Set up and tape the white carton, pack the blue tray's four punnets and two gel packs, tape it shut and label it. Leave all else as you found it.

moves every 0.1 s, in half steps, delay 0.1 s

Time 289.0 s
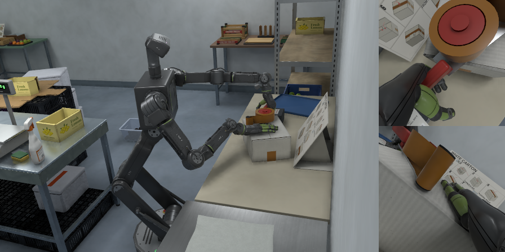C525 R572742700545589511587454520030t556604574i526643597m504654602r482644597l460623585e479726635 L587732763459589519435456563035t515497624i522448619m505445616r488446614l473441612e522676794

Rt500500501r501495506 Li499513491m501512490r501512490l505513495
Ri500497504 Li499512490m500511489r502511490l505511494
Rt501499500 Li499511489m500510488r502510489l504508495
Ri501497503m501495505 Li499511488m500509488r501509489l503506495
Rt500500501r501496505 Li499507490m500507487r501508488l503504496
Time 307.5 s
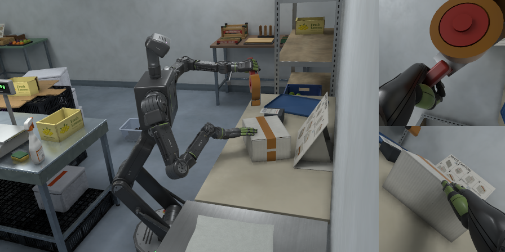C525 R544742697546588511585452521029t555604574i527644597m504653601r482645597l460623585e459731624 L589674800588537531453550572000t508450617i520463602m505464571r491468567l480466578e470666842

R494476501i501492508m501492508r501494507 L529510479465496520500
R496454501i501494506r501495505 L533512476461496523500
R497444494r501497503l500502498 L533512476459496523500e540498485
R496452479i499505496m500504497r499504495 L532512472457496525500e547494480
R496464469502500502500i499507494m499506494r499506494l500502498 L532514466456496529500
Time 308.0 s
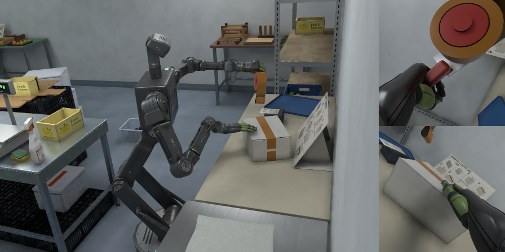C525 R543734696542590511588457522022t555604574i528636604m505645610r484638604l460621588e465729624 L597678795579558520442560556000t508450617i520463602m505464571r491468567l480466578e480667839

R496468465i499506494m499507493r499505494 L536520456454494533500
R496468465502502500500 L537522448451490538500
R499466462 L538524440450488542500
R497462459502502502500e508474465 L537526432450486546500
R495458455r500501500 L534532422448484550500
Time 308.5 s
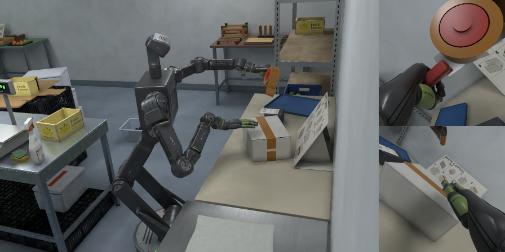C525 R543725688541591511588458521029t555604574i527643597m505653602r483644598l460623585e466724617 L607686783556583495420555525000t508450617i520463602m505464571r491468567l480466578e495666830

R496456453502502500500 L527534411449480554500
R496450451502502500500 L521536396453476559500e575498412
R496448449502502502500 L510536382458472561500e573494400
R496446449 L496538371462468564500e566496391
R494442449502502500500 L479540360470464565500e557500382
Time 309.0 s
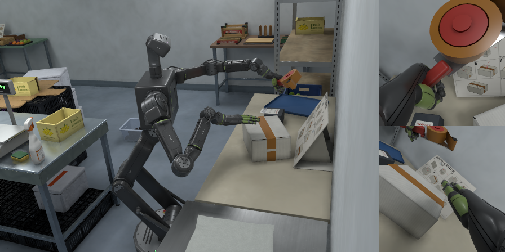C525 R543713675540591512589459519029t555604574i527643597m504653602r483645597l460623585e467715606 L613697756512591461401509490000t508450617i520463602m505464571r491468567l480466578e516666809

R494438451 L461534358479462560500e546496385
R492438451 L445530360485460557500e531494393
R490438452 L431526371494460550500i500503498
R489438456 L422520382501460542500
R489440458498502500500 L414514393506462537500
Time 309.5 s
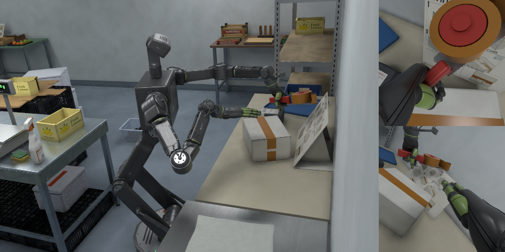C525 R542697662539591512589459518029t555604574i527643597m504653602r483645597l460623585e466704596 L601708717481579442422452460000t508450616i520463602m505463571r491468567l480466578e527665780

R487444460496502500500 L413510407508464531500
R486450464498500498500 L413506419511466526500
R486452466498500498500 L414502427511468522500
R486454468 L417500435512470518500e499492443
R488458470498500500500 L420498444514472514500e496486447
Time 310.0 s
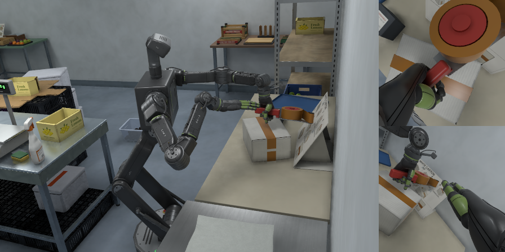C525 R539683650541591510589458518029t555604574i527643597m504653602r483645597l460623585e463693589 L578711691477577441458437434000t508450616i521463602m505463571r491468567l480466578e528665761

R489462474 L421496454515474510500e496490453
R489466476498500498500e484480486 L422494460515476508500e492490453
R489466476498500498500e493490493 L426492463515476508500e490476450
R490474483e493490491 L439496472513482506500e489476456
R495482493 L469490488506492501500
